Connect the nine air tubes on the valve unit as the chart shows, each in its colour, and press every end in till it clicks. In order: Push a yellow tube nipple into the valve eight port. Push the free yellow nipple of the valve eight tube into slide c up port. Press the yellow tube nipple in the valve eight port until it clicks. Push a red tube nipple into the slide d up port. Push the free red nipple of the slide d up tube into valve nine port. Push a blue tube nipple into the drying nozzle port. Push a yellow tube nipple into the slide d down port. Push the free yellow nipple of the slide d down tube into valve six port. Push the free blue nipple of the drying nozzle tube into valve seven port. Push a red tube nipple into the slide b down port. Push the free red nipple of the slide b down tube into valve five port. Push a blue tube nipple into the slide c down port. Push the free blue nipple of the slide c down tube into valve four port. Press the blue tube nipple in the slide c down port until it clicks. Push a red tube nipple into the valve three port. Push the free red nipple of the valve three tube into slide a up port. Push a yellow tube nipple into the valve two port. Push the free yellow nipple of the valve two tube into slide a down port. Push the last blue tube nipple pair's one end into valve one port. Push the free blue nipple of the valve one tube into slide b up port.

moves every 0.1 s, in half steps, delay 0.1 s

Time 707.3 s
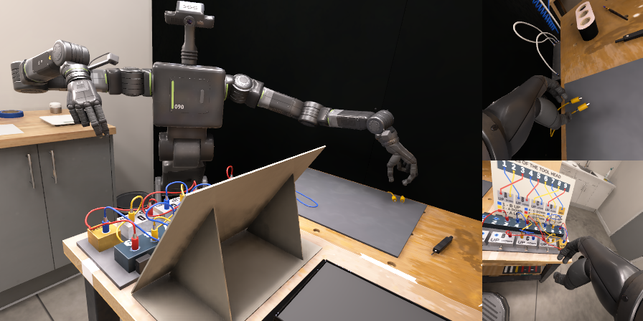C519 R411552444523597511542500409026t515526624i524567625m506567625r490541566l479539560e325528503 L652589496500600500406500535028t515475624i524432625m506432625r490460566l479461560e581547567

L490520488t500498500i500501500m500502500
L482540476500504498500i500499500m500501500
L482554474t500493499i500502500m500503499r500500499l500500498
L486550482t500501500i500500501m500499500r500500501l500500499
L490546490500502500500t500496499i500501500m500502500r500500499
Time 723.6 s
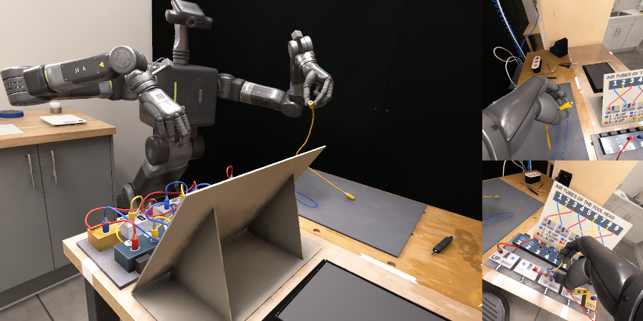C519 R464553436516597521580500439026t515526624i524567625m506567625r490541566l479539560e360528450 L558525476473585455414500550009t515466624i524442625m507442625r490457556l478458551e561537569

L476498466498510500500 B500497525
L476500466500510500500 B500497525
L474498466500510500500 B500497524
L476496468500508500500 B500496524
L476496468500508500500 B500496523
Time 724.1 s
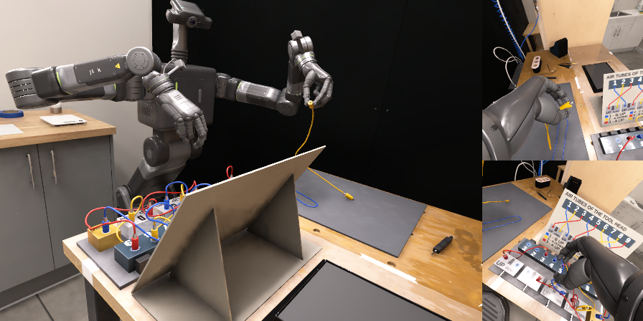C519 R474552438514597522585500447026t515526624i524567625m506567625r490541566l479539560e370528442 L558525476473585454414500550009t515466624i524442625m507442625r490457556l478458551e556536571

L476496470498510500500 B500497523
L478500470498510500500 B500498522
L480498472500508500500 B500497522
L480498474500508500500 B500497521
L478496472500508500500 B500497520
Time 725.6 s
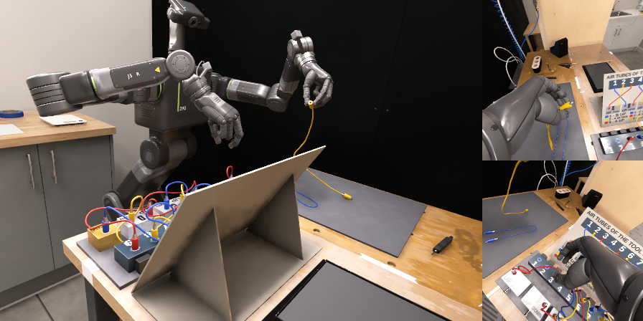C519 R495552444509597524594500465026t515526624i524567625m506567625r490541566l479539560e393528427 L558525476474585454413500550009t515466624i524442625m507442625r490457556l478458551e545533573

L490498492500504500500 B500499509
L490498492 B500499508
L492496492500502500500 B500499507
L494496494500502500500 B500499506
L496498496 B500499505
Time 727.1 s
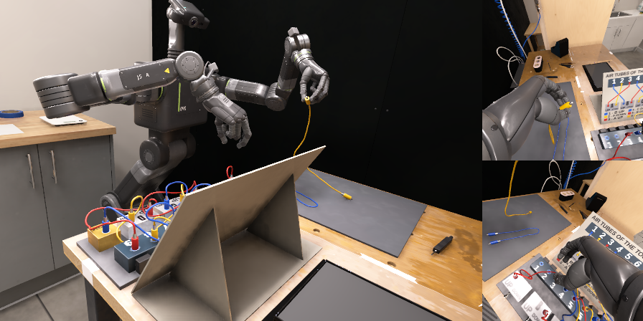C519 R500553447508597525595500469032t515523624i524570625m506570625r490541566l479539560e399528425 L555522482474585454413500550009t515466624i524442625m507442625r490457556l478458551e543533576

R586514541484478500500 L481472566
R599516547482476498500 L489476568
R601518551482474498500 L497482570
R599518551482474498500 L503486570
R599518551480476498500e608498523 L511490570
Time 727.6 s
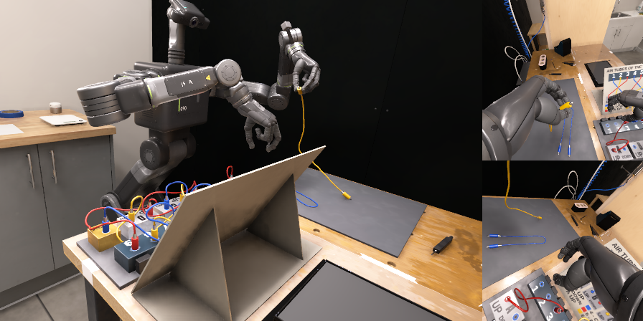C519 R523557456504599512599497489034t515522624i524571625m506571625r490541566l479539560e423530424 L552516498474585454413500550009t515466624i524442625m507442625r490457556l478458551e546533586

R597518551480478498500 L517494568
R597522553482478498500 L519496564
R597526555484478498500 L519496558
R593530555486478498500 L519498552
R591530557486480498500 L517498546
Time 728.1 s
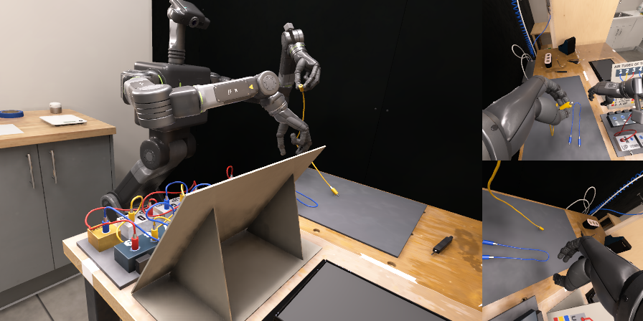C519 R548563469503600498599497510034t515522624i524571625m506571625r490541566l479539560e450531432 L557515514473585454413500550009t515466624i524442625m507442625r490457556l478458551e548535598

R589534557486482498500 L512498542
R589534557486484496500e581504567 L512498538
R587536557488484496500e581504575 L510498536
R585534555488484498500e573506581 L508498530
R575532549490486498500e565510581 L508496528
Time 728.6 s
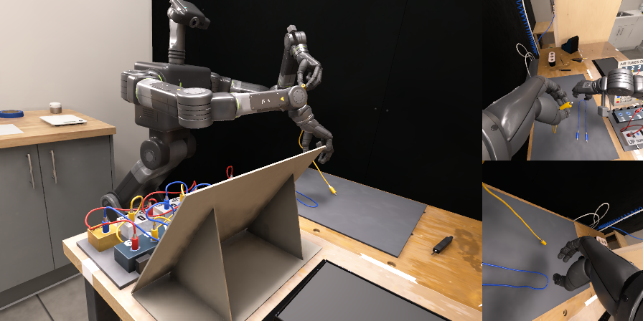C519 R571573483505599487597499526034t515522624i524571625m506571625r490541566l479539560e472532449 L561515524473585454413500550009t515466624i524442625m507442625r490457556l478458551e548537606

R562528541490488498500e551508575 L506498522
R548520531492490496500 L502496514
R536514524494492496500
R520508512
hold
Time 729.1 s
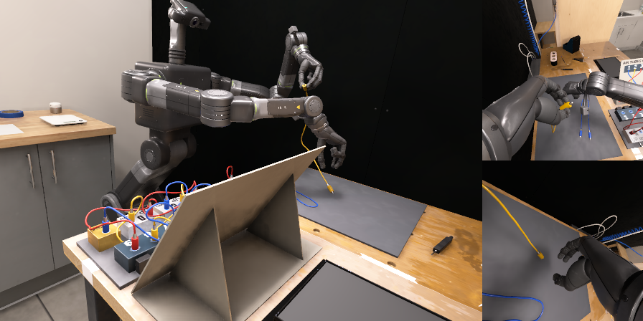C519 R586579492507598480594500535034t515522624i524571625m506571625r490541566l479539560e485534467 L562515528473585454413500550009t515466624i524442625m507442625r490457556l478458551e547537610

Lt502490497i499503499
R496496498500500500500
hold
hold
R502510506502500490500
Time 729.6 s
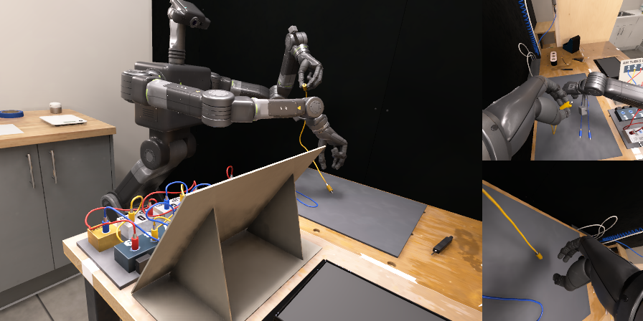C519 R586579492507598480594500535034t515522624i524571625m506571625r490541566l479539560e486534468 L562515528473585454413500550009t515466624i523441625m507442625r490457556l478458551e547537610

R508524510502502482500
R510538514502502476500
R512538518502502474500
R510542520502502478500
R506544520502500486500
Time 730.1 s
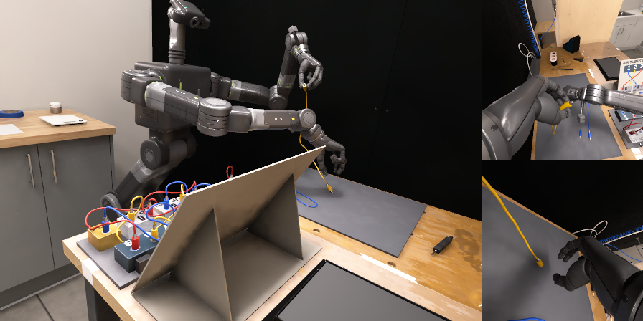C519 R590587496523595481593484534034t515522624i524571625m506571625r490541566l479539560e484540466 L562515528473585454413500550009t515466624i523441625m507442625r490457556l478458551e547537610

R504540516502500492500
R502532512
R500518506
hold
R496498498
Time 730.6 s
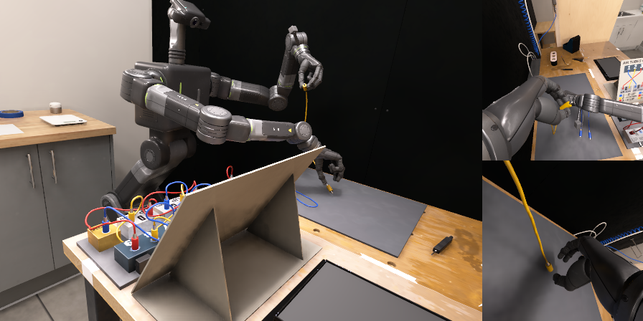C519 R591595499528594482592479533034t515522624i524571625m506571625r490541566l479539560e484547468 L562515528473585454413500550009t515466624i523441625m507442625r490457556l478458551e547537610

hold
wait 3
R494496500 Lt500490497i500504499
hold
hold
hold
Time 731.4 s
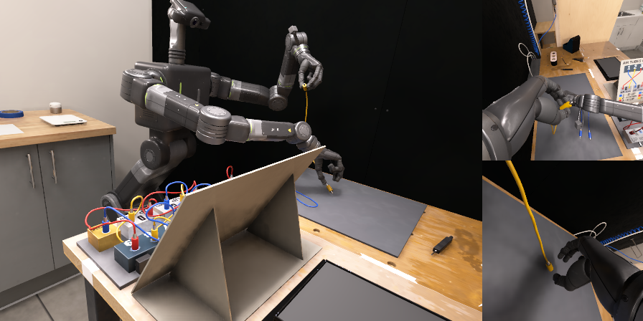C519 R591595499528594482592479533034t515522624i524571625m506571625r490541566l479539560e483547468 L562515528473585454413500550009t515466624i524441625m507442625r490457556l478458551e547537610

R498512512t500502500i500498500m500498500
R500528520498500498500t500504500l500500499e508510520
R502536518t500502500l500499500
R502530504
R500518498
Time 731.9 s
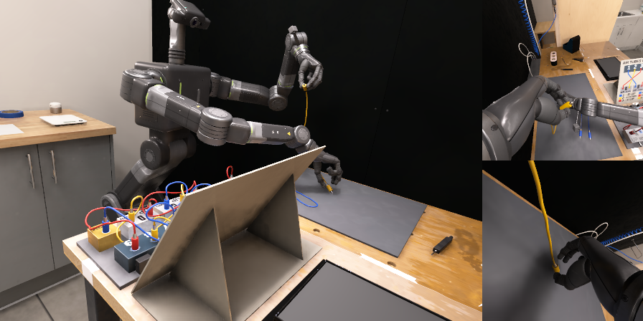C519 R592600502528594481592479533029t515525624i524569625m506569625r490541566l479539559e484549471 L562515528473585454413500550009t515466624i524441625m507442625r490457556l478458551e547537610

hold
hold
Rt500502500i500497500m500497500
Rt500504500i500495500m500495500
Ri500495500m500495500
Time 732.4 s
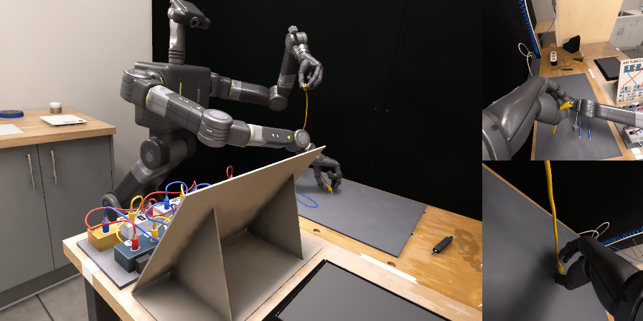C519 R592603501528594481592479534028t515525624i524568625m506568625r490541566l479539560e484550472 L562515528473585454413500550009t515466624i524441625m507442625r490457556l478458551e547537610

Rt500504500i500495500m500495500
Rt500503500i500495500m500495500
Rt500503500i500495500m500495500
Rt500503500i500495500m500495500
Rt500504500i500496500m500496500
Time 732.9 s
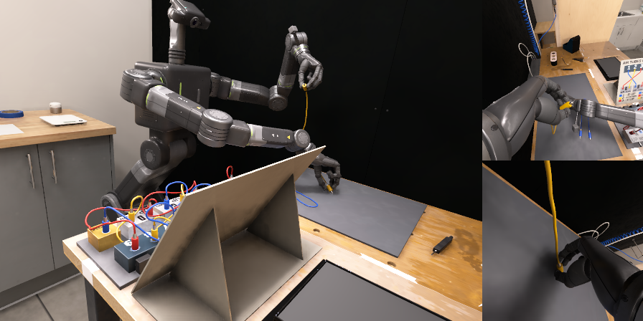C519 R592603501528594481592479534014t515531624i524560625m506560625r490541566l479539560e484550472 L562515528473585454413500550009t515466624i524441625m507442625r490457556l478458551e547537610

Rt500504500
Rt500502499m500498499
Rt500507498i499496499m500496498r500500498l500501498
Rt501512496i498493497m500494497r500500497l501500497
Rt501513496r500500497l501500497
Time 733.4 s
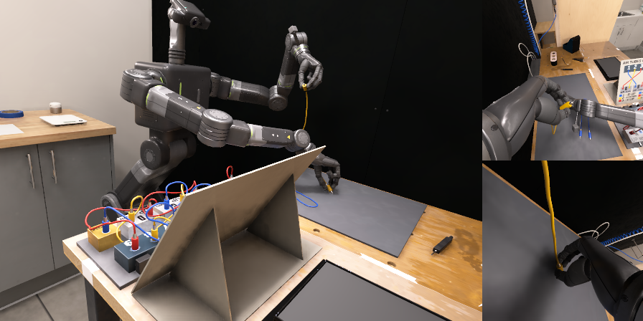C519 R592603501528594481592479534009t515533624i524557626m506557625r490541565l479539559e484550472 L562515528473585454413500550009t515466624i524441625m507442625r490457556l478458551e547537610

Rt501514496i499493497m499493497r500500497l501501497
Rr500500497l501500497
Rr500500497l500500498
Rr500500497l500500498
hold
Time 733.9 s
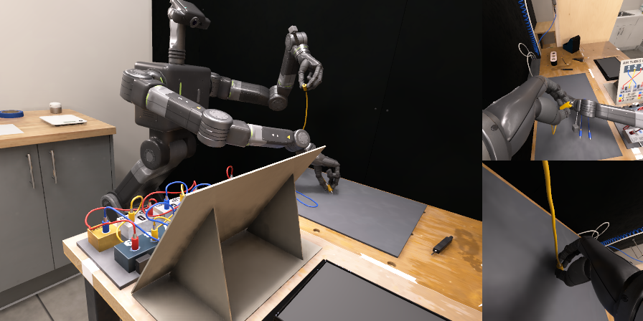C519 R592603501528594481592479534007t515534624i524556625m506556625r490540560l479539554e484550472 L562515528473585454413500550009t515466624i524441625m507442625r490457556l478458551e547537610

Rr500501497l500501498
hold
hold
Rr499501499l500501499
hold
hold
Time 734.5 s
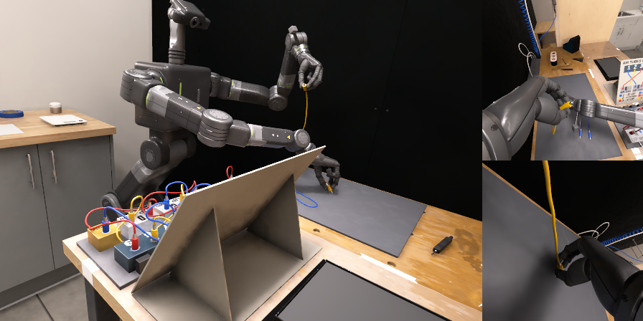C519 R592603501528594481592479534007t515534624i524556625m506556625r490542557l478541552e484550472 L562515528473585454413500550009t515466624i524441625m507442625r490457556l478458551e547537610

Rr500501499l500501499
hold
hold
hold
hold
hold
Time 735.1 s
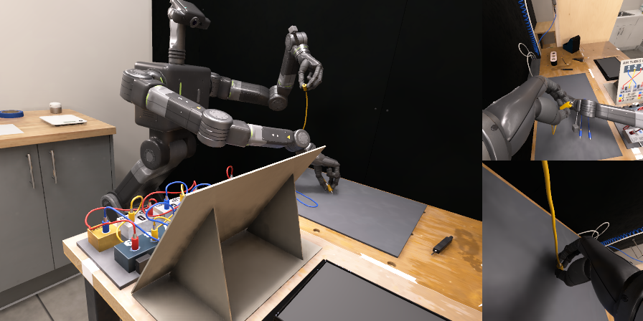C519 R592603501528594481592479534007t515534624i524556625m506556625r490543556l478542551e484550472 L562515528473585454413500550009t515465624i524441625m507442625r490457556l478458551e547537610

hold
hold
Lt502490497m499504498
hold
hold
hold
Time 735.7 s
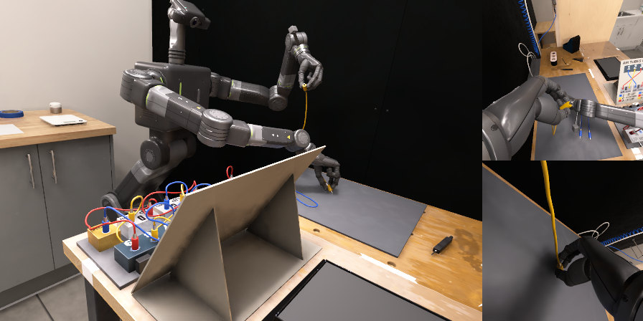C519 R592603501528594481592479534007t515534624i524556625m506556625r490543556l478542551e484550472 L562515528473585454413500550009t515465624i524441625m506442624r490457556l478458551e547537610

hold
R496490500 L500510500500512496500
R496482500 L502522500498524492500
R498476500 L504532500498532492500
R498476500 L506534500498534490500
